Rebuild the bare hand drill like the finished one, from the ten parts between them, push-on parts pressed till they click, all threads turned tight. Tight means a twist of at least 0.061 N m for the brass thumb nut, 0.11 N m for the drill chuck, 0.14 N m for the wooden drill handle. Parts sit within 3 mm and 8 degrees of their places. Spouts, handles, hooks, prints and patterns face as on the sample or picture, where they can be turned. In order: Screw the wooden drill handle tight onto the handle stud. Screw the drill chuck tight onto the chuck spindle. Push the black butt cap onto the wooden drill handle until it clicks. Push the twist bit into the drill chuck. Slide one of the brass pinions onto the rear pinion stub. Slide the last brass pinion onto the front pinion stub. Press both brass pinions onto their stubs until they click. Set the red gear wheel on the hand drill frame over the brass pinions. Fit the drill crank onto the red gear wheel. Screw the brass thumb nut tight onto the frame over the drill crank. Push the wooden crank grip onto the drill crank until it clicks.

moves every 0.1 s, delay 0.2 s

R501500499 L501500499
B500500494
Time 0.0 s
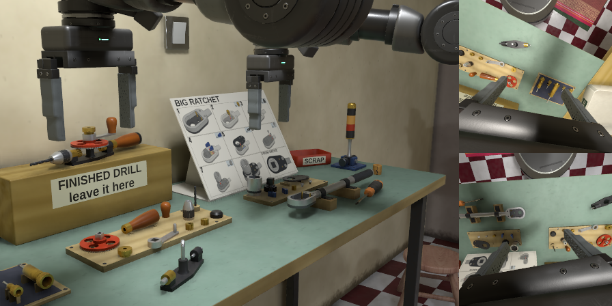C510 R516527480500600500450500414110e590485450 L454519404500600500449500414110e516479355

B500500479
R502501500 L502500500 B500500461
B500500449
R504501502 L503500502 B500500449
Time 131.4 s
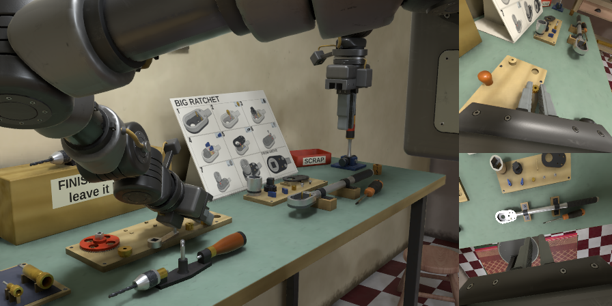C510 R557532501500600501561499579014e610446527 L485569467541557571587499451014e452494362

L500478493494494493500
L500480489489489487500
L500485485484484482500e496489493
L499492479479478475500e496493490
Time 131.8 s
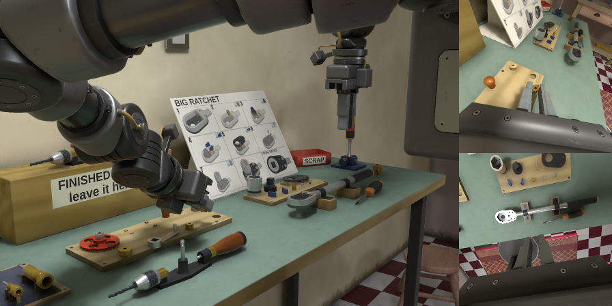C510 R557532501500600501561499579014e610446527 L485561465541558571589492456014e450489358

L499497475475473471500e497499489
L499501472472470469500e498504487
L499502471471468469500e498503487
L499502472471466470500e498501488
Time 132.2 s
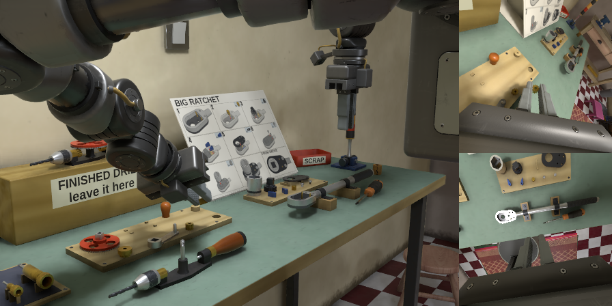C510 R557532501500600501561499579014e610446527 L485558458540563567588452492014e448487351

L499502472472466471500e498500488
L499501473473465471500
L499502472472464472500
L499501472472464473500
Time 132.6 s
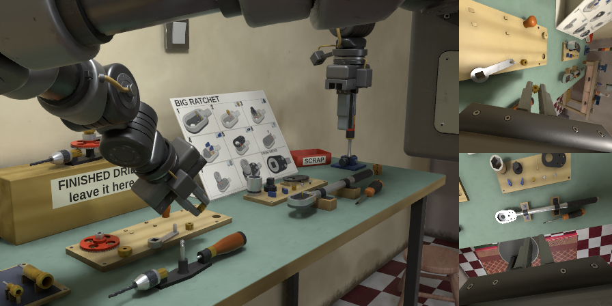C510 R557532501500600501561499579014e610446527 L484558447539570560552429548014e447487344

L499501472472463474500
L498502472472462475500
L499502473473461476500e499496492
L499501474475463478500
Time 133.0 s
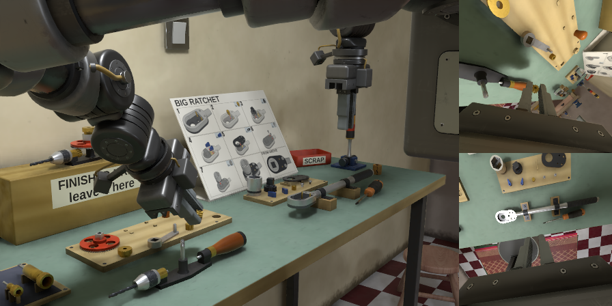C510 R557532501500600501561499579014e610446527 L484558436538576553492445583014e447487338

L499502475477465480500
L499506479480470483500
L500510482483475487500
L500512488488483491500
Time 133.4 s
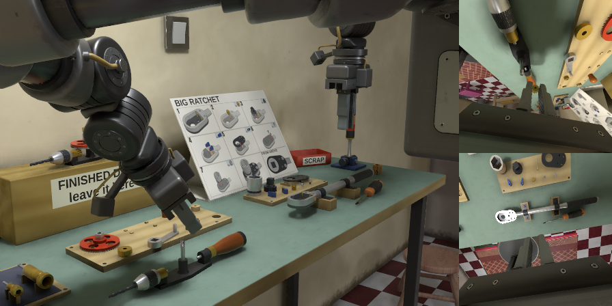C510 R557532501500600501561499579014e610446527 L483559426537580547440483578014e447486333

L501513493494490495500
L501512497
L501509498
L501504500500500501500
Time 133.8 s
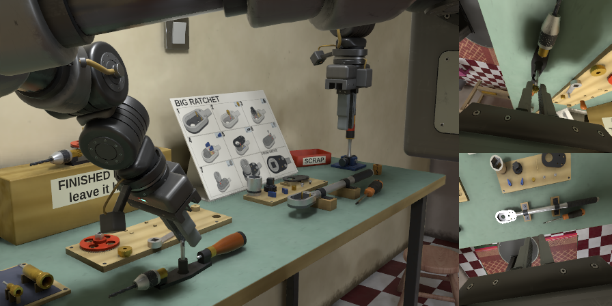C510 R557532501500600501561499579014e610446527 L483564422537582543423501564014e447489331

hold
L501500500
hold
hold
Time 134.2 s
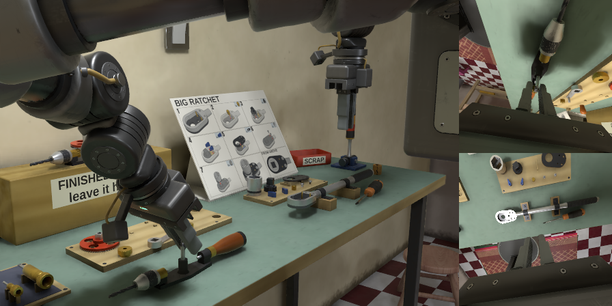C510 R557532501500600501561499579014e610446527 L483565422537582543423501564014e447489332

hold
hold
L502503500494500505500
L502505500489499509500
L502507501488499511500
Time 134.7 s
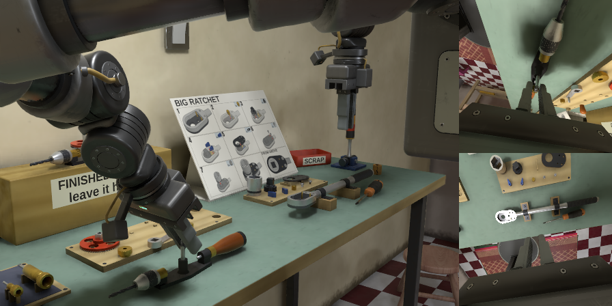C510 R557532501500600501561499579014e610446527 L483565422535584541423501564014e447489333

L502510500490499510500
L502511499494500506500
L501511498
L501509499501500498500
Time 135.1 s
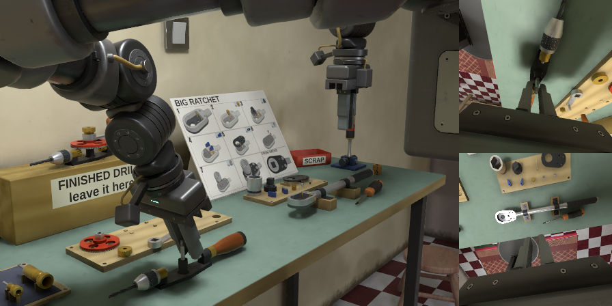C510 R557532501500600501561499579014e610446527 L483568422524592529422500563014e447486345

L503505501505500495500
L504503502511500491500
L504502502514500488500e501515471
L503502502512500490500
